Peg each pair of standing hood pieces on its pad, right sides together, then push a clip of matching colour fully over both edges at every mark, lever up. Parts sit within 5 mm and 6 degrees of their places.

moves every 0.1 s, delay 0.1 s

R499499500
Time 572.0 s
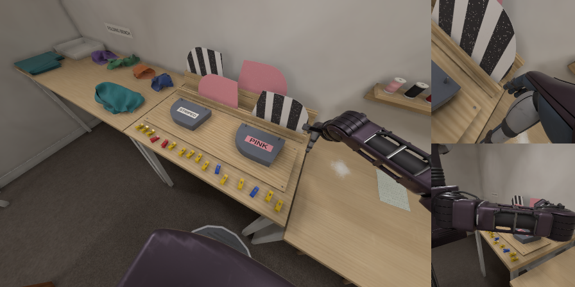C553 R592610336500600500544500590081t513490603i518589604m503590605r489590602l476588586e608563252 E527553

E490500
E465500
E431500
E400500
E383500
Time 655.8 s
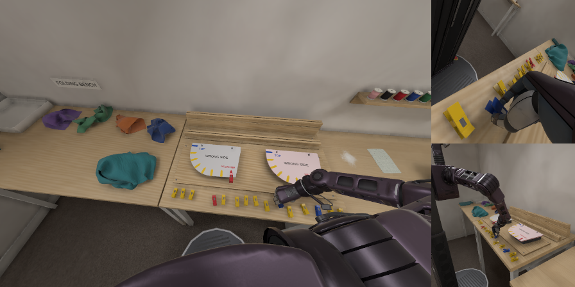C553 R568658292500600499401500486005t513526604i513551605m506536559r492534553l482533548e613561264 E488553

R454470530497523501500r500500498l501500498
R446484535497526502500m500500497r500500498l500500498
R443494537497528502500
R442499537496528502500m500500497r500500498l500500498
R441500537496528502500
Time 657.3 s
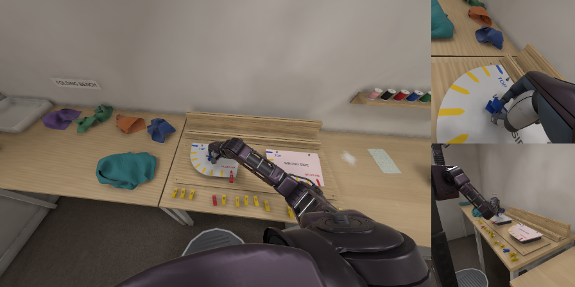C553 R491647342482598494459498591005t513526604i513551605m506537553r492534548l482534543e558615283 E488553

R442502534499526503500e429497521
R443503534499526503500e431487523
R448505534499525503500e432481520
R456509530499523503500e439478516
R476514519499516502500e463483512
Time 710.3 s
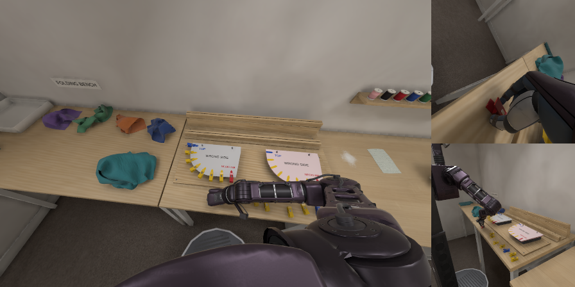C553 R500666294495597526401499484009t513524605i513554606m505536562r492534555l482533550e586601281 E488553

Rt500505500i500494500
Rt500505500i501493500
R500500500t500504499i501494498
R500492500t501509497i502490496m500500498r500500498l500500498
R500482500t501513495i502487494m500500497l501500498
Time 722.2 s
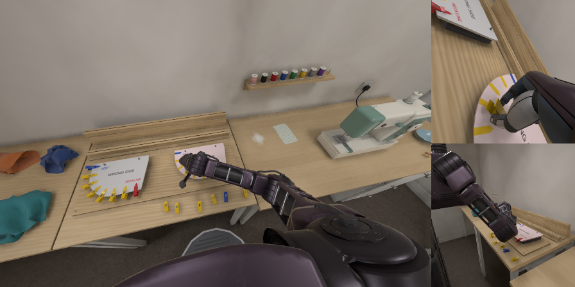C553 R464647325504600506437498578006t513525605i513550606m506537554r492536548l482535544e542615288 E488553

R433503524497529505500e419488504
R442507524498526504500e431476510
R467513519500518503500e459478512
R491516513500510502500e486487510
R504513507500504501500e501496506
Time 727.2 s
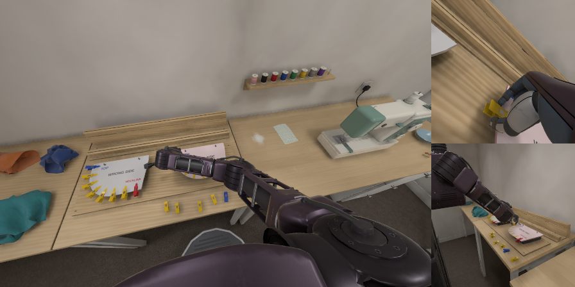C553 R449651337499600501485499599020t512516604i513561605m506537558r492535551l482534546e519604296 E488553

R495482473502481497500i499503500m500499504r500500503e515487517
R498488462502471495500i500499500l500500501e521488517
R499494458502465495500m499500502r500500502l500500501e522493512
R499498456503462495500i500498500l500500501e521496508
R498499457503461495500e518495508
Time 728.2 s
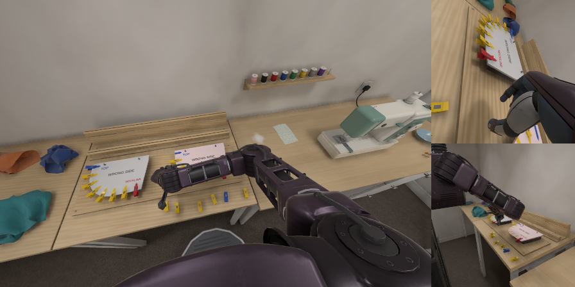C553 R447647302503598517405498530020t513517604i513562605m505536562r492534555l482533550e533597306 E488553

R500514463505461498500
R500523468505463499500
R500529473505467499500
R500528481503475499500
R500522488502483499500
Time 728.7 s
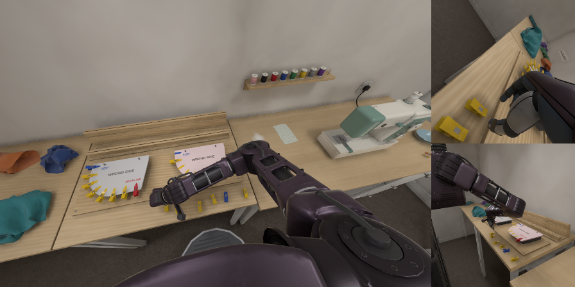C553 R448657288493597525404500474020t513517604i513562605m505536562r492534555l482533550e532595307 E488553

R499512495501491500500
hold
hold
hold
R500506499t500504500i500496500
R500513499499501500500
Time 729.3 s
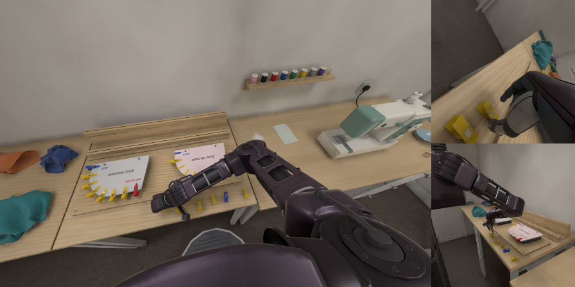C553 R447660286491596525406500466020t513517604i513562605m505536562r492534555l482533550e531595307 E488553

R500516499t500504500i500496500
R500514500500501500500t500504500i500496500
R499509500i500496500
R499505499t500503500i500496500
R499502499t500504500i500496500
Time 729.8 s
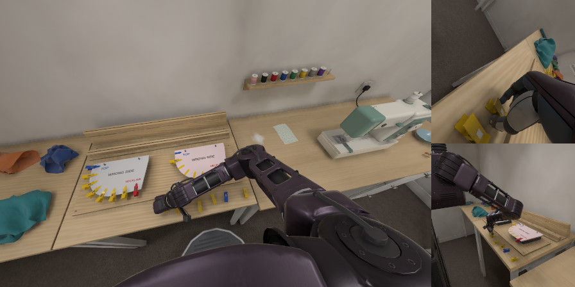C553 R447666286491597524406500467011t513523604i513556605m505536562r492534555l482533550e531598305 E488553

Ri500496500
Rt500503500i500495500
R500499500t499504500i500495500e498496503
R500492501t500501500i500498500
R500484503499503500500t500505498i501494498r500500499l500500499
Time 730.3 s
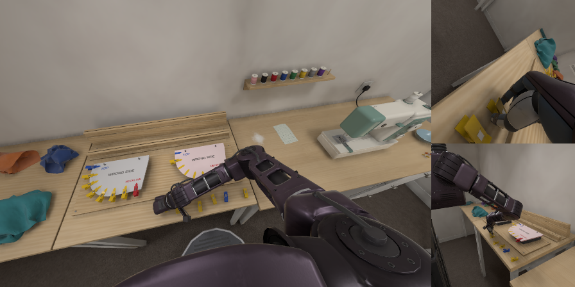C553 R447666286491597525406500467006t513526605i513553606m505536562r492534555l482533550e530597306 E488553

R500479513497513500500t501510497i502490496m500500497r500500497l501500498
R501480524495524500500t501506498i501494498
R502484531493532500500t501505499i501496499l501500498
R502488533493535500500i500496499m501500497r500500498l500500498
R502490534492537501500r500500498
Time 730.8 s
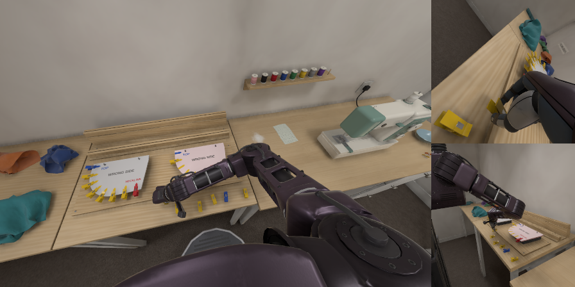C553 R448658296498598519400499499006t513526604i513552605m505536559r492534553l482533548e535599305 E488553

R502491534493537502500t501507498i501494498m500500497r500500498l500501498e502510492
R502491533493538503500t501508498i501493498r500501498e499509492
R502492532494537503500t501509497i501492497m500500498r500501498l501501498e496508492
R502493534494536504500t501510497i501490497m500500498r500501498l500501498e495508492
R502495534495533504500t501511497i502489497r500501498e493506494
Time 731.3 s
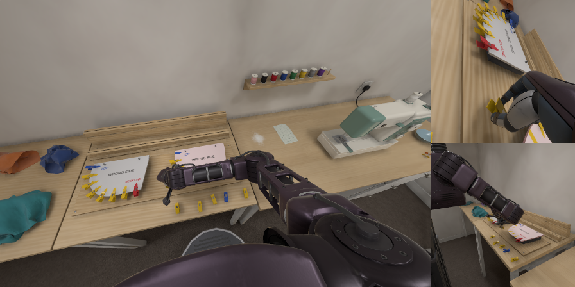C553 R449654312502600505418499558005t513527604i513552605m505537555r492535549l482534545e535603301 E488553

R502498528497525503500m500501498
R502500522498517502500t500509497i501491497r500501499l500501499
R501501512t500505498i500495498
Rt500504499i500496499m500500501l500500501
Rm500500502r500500501
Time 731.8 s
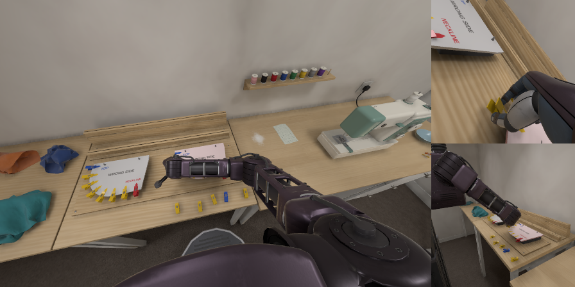C553 R450653323499600500440500580006t513526604i513552605m506538553r492536548l482535543e533604300 E488553

Rr500499502
Rm500500502
R502500501
R506500505501500500500
R509499507
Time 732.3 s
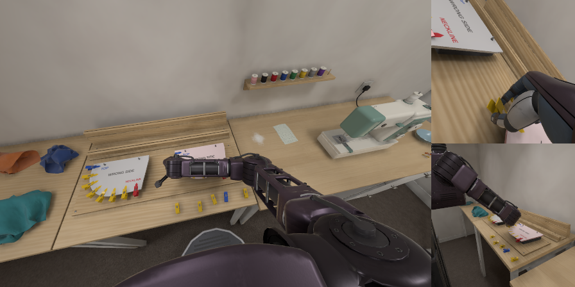C553 R451653323499600500440499580006t513526604i513553606m506537556r492535549l482535545e534604300 E488553

R509499506501499500500
R505499503
R502501501
R500503500
R500506500
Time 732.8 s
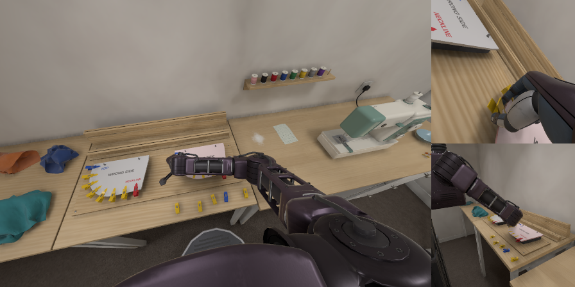C553 R454653325499600501439498580006t513526604i513552606m506537556r492535549l482535545e536604301 E488553

R501505501
R503503502
R504500502
hold
Rl501499501
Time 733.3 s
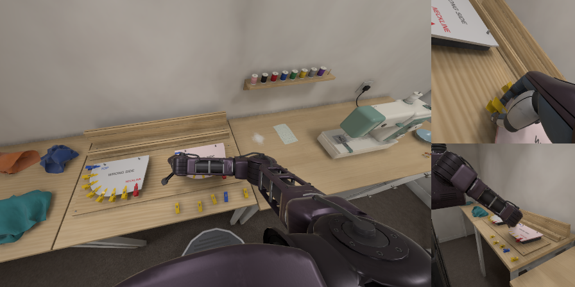C553 R455654326499600501440498580006t513526604i513552606m506537556r492535549l482535545e537604301 E488553

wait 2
Rt500502499i500497499
R499499499t501500500i500500501l500501499
R499498499t500498500i500502500
R499497499t500496500i500504500
R498491498t500490500i500510499m500500502r500500501l500500501
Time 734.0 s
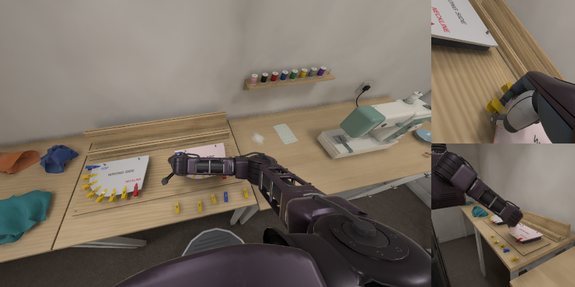C553 R455654326499600501439498580009t513524604i513554606m506537556r492535550l482535545e537604301 E488553

R497485495500499499500t500492500i500508499r500500503l500500502
R498481483502491498500t499495500l500499504
R500481470503482497500i500501500m500499504r499500503e510492508
R503487458505472496500l500499502e515491508
R505493452506466495500m500500504r500500502l500499502e515490508
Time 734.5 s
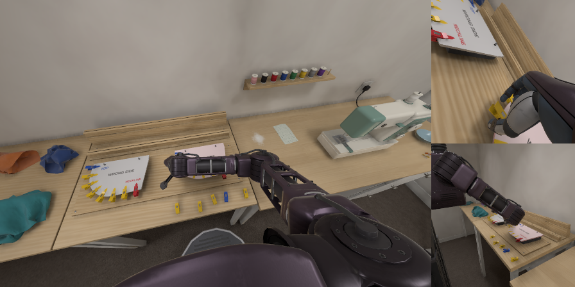C553 R455646317501600505425498566020t513516604i513562605m506536560r491535553l482533549e540601303 E488553

R506498449506463495500l500500501
R506501450507462496500
R506506452507461497500r500499501l501500501
R506513455507462498500
R505523462507464498500
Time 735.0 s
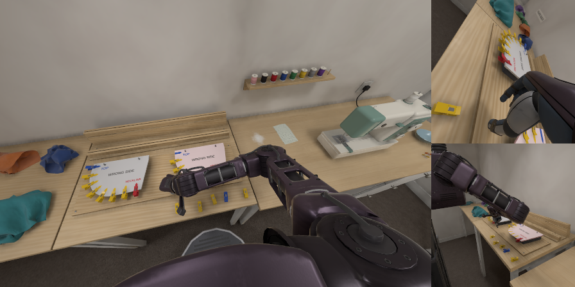C553 R458648294500598519400498509021t513516604i513562605m506537562r492534555l482533550e545598306 E488553

R504532469507467499500e498497503
R503531480505475499500
R502523487503483500500
R500512494501492500500
hold
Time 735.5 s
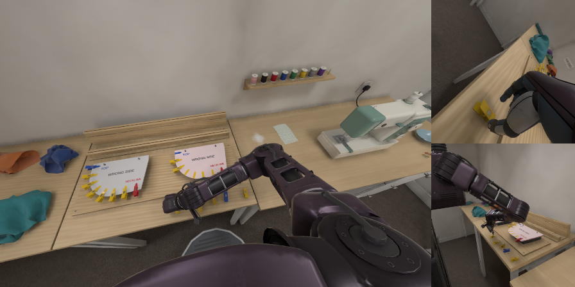C553 R459660285492596525404500471021t513516604i513562605m506537562r492534556l482533550e544597306 E488553

hold
hold
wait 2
R500507499500501500500t500505500i500495500
R500515499
R500518499500501500500i500495500
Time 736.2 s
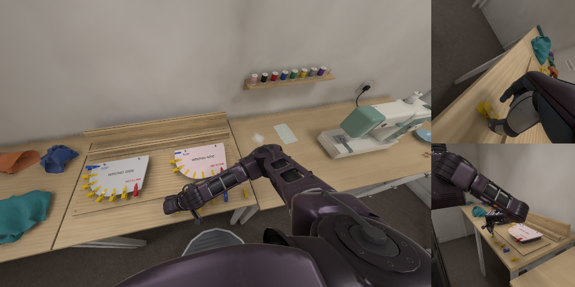C553 R460662285493597525404500472016t513520604i513559605m506537562r492534556l482533550e544599305 E488553

R500515499t500504500i500495500
R500509500i500495500
R500505500t500504500i500495500
Rt500504500i500495500
Rt500504500i501495500
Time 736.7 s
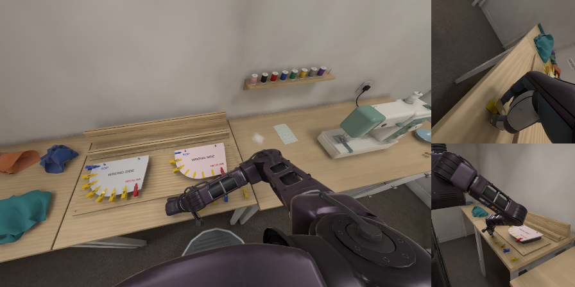C553 R460666285492597525404500472008t513524604i513553606m506537562r492534556l482533550e544601303 E488553

Rt500501500i501497500
R500500500t500504499i501494498m500500499l500500499
R500491500500501499500t501509497i502490496m500500497r500500498l500500498
R500482504499504499500t501512496i502488495
R499476516495515500500t501510497i501491497m500500497r500500497l501500498
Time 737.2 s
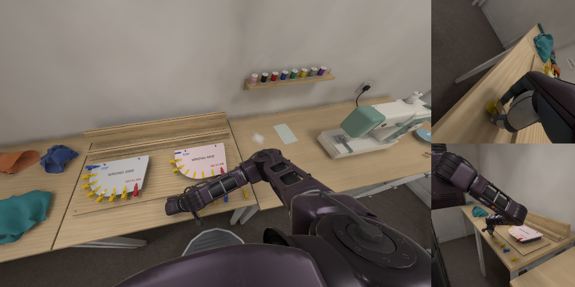C553 R460663285493597525403500474006t513525604i514550605m506537560r492534554l482533549e544600304 E488553

R500477531491526500500t500506499i500495499m500500497l501500498
R500480539489534501500t500505499i500496499r500500498l500500498
R501483542488538501500m500500497r500500498l500500498e507501498
R501487541488539502500i501494498
R501489541489537503500t501505499i501495499r500501498l500501499
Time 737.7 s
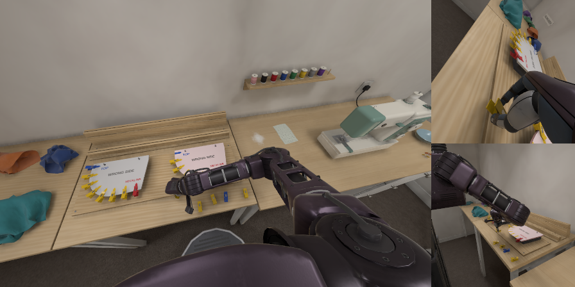C553 R460654302501600508404499527006t513525604i513551605m506537556r492533551l482533546e548599304 E488553

R501494535492528503500i501495498
R501498525496518502500t501507498i501493498l500501499
R501501514498509501500t501506498i501495498r500501499
Rt500505499i500496499
R499500500
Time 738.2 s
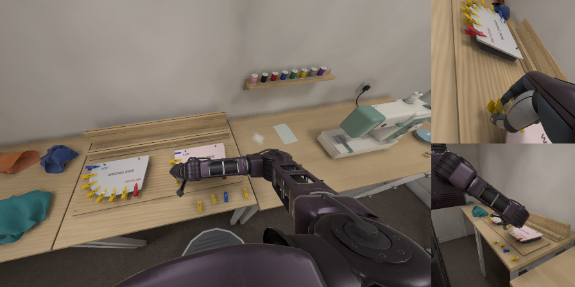C553 R461653313499600499416500554006t513525604i513551605m506537556r492535549l482534545e548601302 E488553

R499499499501500500500
Rt501505499r500500501
R499500499
hold
R500500502
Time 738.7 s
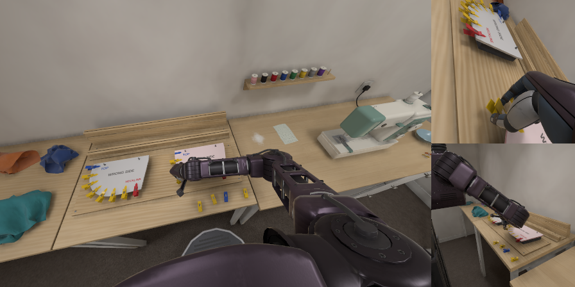C553 R461653313499600500416499554006t513525604i513551605m506537556r492535550l482534545e548601302 E488553

R503500507
R505500510
R505500509
R503500506
R501501502
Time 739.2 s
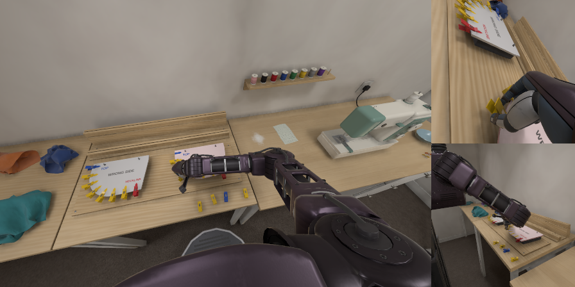C553 R463653317499600500416499554006t513525604i513551605m506537556r492535550l482534545e550600303 E488553

R500503500
R500505499
R500505501
R502503503
R502501504t499505498i501494498
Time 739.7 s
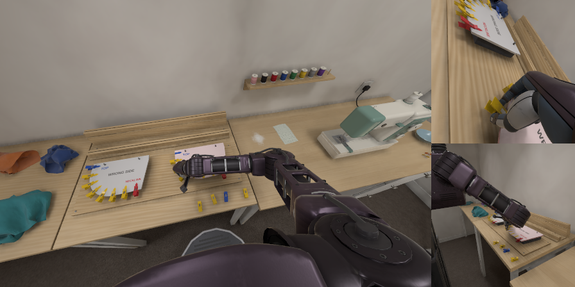C553 R463655317499600500416499554006t514525604i513551605m506537556r492535550l482534545e550600303 E488553

Ri501495499
R500500501
Rt500505499
hold
R499500499499500500500t500503500i500496499
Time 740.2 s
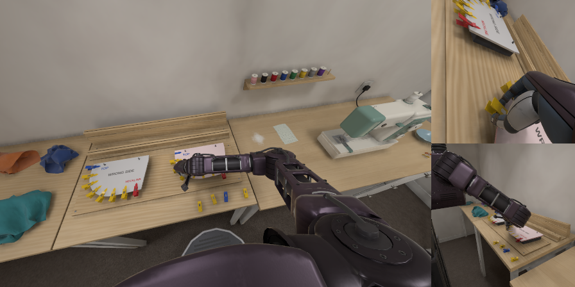C553 R464655318499600500416499554006t513525604i513551606m506537556r492535550l482534545e551600303 E488553

Rt500501500i500499500
R499499499t500499500i500501500
R499498499t500497500i500503500
R499497499t500495500i500505500
R499492498t500492500i500510500m500499503r500500502l500499502
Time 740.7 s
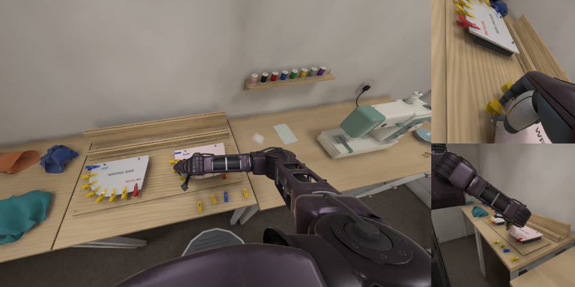C553 R463654318499600499416499554011t512522604i513554606m506537556r492535550l482534545e551599303 E488553

R499486494501499500500t500495500m500500504r500500503l500499503
R504481485502494499500t500497500m500500505l500499503e508491506
R512481474504488498500i499501500l500499503e516489505
R523486461507479497500m499500503r500500502l500500501e525488502
R531494452510471496500l500500502e531490498
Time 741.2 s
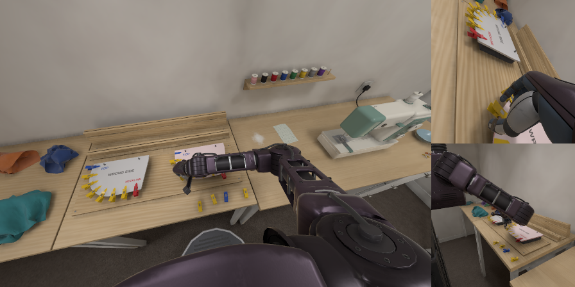C553 R468647310500600504409499541020t512517604i512562606m506537561r492535553l482533549e556596305 E488553

R535502447511466496500e533492495
R533510449511466497500r500499501e530494493
R526523459510469498500
R518533470509474499500
R512533481506481500500
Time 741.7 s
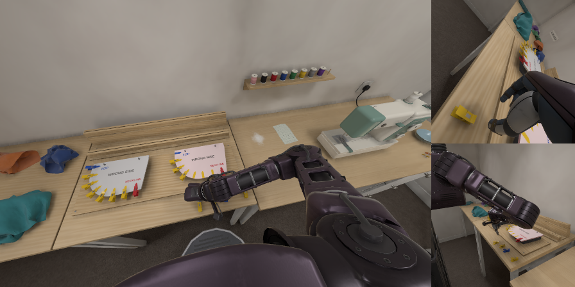C553 R482654289497597523400499490020t512517604i512562606m505537562r492534555l482533550e568594301 E488553

R507524489504488500500
R503513496
hold
hold
hold
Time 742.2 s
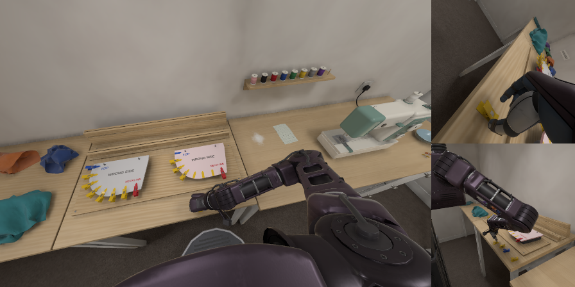C553 R484660287495597526402500480020t512517604i512562606m505537562r492534555l482533550e569596300 E488553

hold
hold
hold
R499499500
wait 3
R499508499t500505500i500493499
R498516499500501499500
R498519499t500505500i500493500
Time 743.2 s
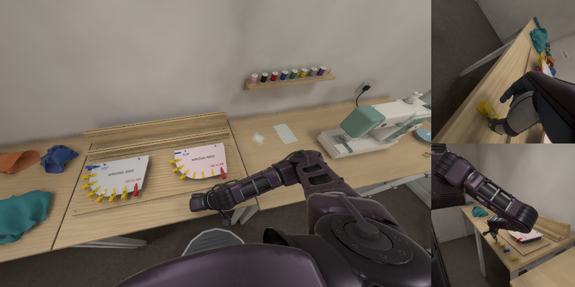C553 R484663287495597525402500480015t512520604i512558605m505536562r492534555l482533550e569597299 E488553

R499515500500501500500t500504500i500495500
R499509500t500504500i500495500
Rt500504500i501494500
R499502499t500504500i501495500
Rt500501500i500498500
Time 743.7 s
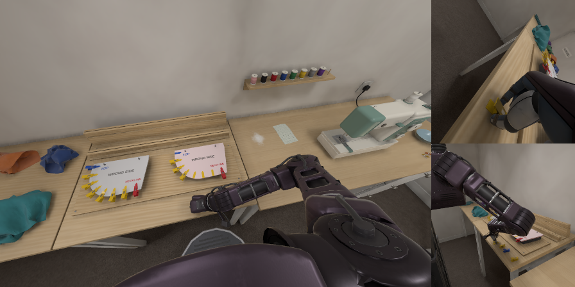C553 R483666287495597526402500481007t512524605i513552606m505537562r492534555l482533550e568599298 E488553

Rt501505498i501494498m500500499l501500499
R501500500t501510497i502491497m500500497r500500498l501500498
R500493500t501513496i502488495
R499483503499502499500t501511497m500500497r500500497l501500498
R491475516493508499500t501509498i501492497m500500497l500500498
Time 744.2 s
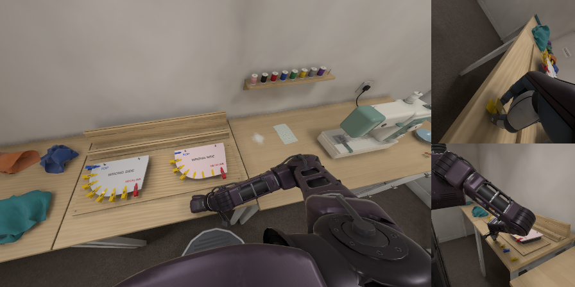C553 R483664287495597525402500482006t513525604i513550605m505537559r492534553l483533548e568598298 E488553

R484472532488516499500t501506499i501495499r500500498l500500498e489479522
R479474544484521500500m500500497r500500498l500500498e485477524
R479479546483522501500e485480520
R482487537487518501500r499501499l500501499e487487514
R488495526492512501500
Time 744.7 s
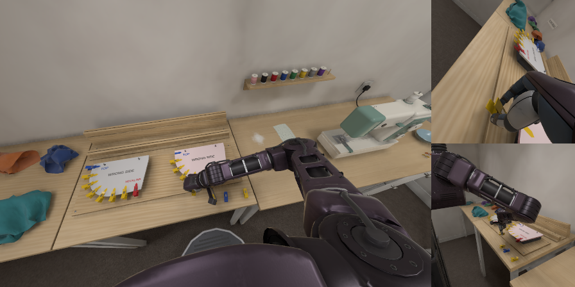C554 R476653304500600503401499512006t513525605i513551606m505537556r492534550l482533546e562589307 E488553

R493499513
hold
R499500500500500500500
hold
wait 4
R500500498
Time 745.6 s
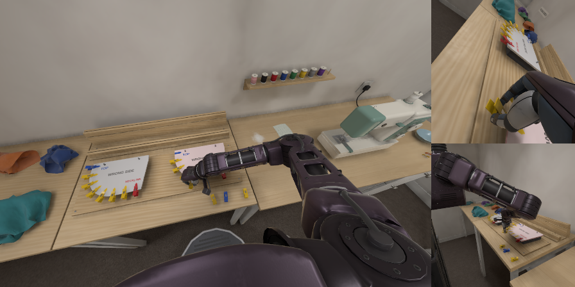C553 R474653308499600499401499517006t513525605i513551606m505537556r491535550l482534545e561588308 E488553

hold
hold
R499500499
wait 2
R500499507499500500500
R501499513
R501498514499501500500
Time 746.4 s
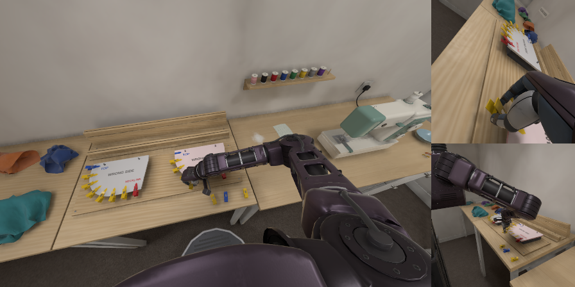C553 R474653309499600499401499517006t513525605i513551606m505537556r491535550l482534545e561587309 E488553

R501499509
R500500504
R500502501
R499504500
R499505500
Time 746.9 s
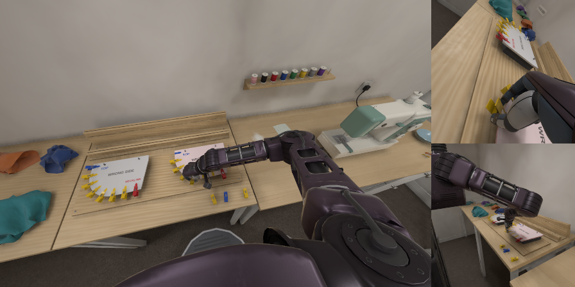C553 R475653313499600498402500517006t513525605i513551606m505537556r491535550l482534545e560586310 E488553

R500504502
R500502504
R500500504
hold
hold
